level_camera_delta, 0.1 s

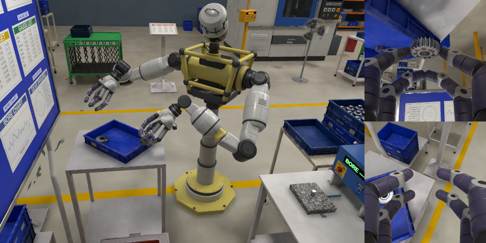R -604 854 1719, -60 67 -44, -59 0 81, 54, tips 29 -40 235, 29 39 234, -29 39 234, -29 -40 235. L -206 925 1423, -74 62 -28, 35 0 -94, 62, tips 30 43 234, 29 -45 234, -29 -10 225, -29 10 225. Camera 1063, 2 49 87, 100 -4 0

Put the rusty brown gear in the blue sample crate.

R500500500499499500501t500500500i500500500m500500500r500499500 L455504532503510491486t499466489i501549482m500511495r500490495
